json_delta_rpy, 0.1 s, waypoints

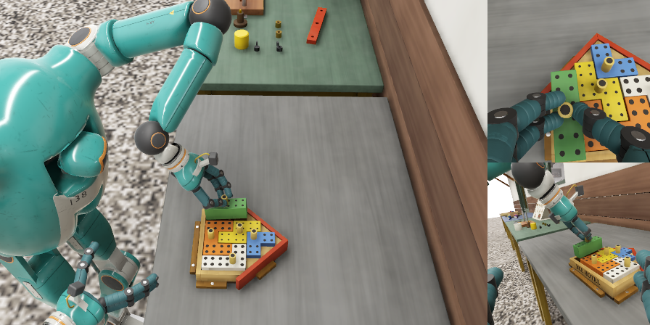R 360 -182 162, 13 99 -7, 99 -13 -6, 126, tips 0 -75 146, 12 74 147, -12 74 147. L 451 96 111, 57 22 -79, 26 -96 -8, 6, tips 0 11 145, 12 -12 147, -12 -12 146. Base. Camera 810 -619 1033, -28 65 -71, 92 39 0

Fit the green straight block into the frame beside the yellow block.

{"right": {"position": {"x": -0.1, "y": 0.1, "z": -0.1}, "rotation": {"roll": 0.0, "pitch": -0.1, "yaw": 0.0}}, "left": {"position": {"x": -0.1, "y": -0.2, "z": -6.4}, "rotation": {"roll": 0.2, "pitch": -0.4, "yaw": -0.1}, "grip": 0.00, "thumb": {"thumb_x": 0.0, "thumb_y": -11.0, "thumb_z": -4.9}, "index": {"index_x": 0.0, "index_y": 9.8, "index_z": -3.5}, "middle": {"middle_x": 0.0, "middle_y": 7.2, "middle_z": -2.6}}, "base": {"forward": 0.0, "left": 0.1, "turn_left": 0.0}}
